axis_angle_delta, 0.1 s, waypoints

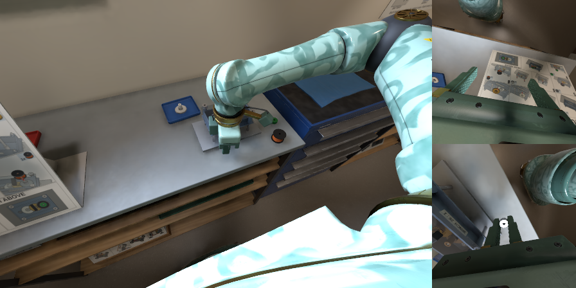R 405 -146 885, 0 0 -100, -95 31 0, 17. L 402 337 1106, 0 -1 -100, 1 100 -1, 110. Base. Head -21 55. Camera 168 -26 1279, 53 -20 -82, -36 -93 0

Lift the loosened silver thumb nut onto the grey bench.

right position: -0.3 -0.1 -2.3; rotation: 0.00 0.01 -1.00 40.6; gripper: 0.8
left position: 0.0 0.1 0.0; rotation: 0.68 0.15 0.72 0.8
base: 0.0 0.0 -0.1
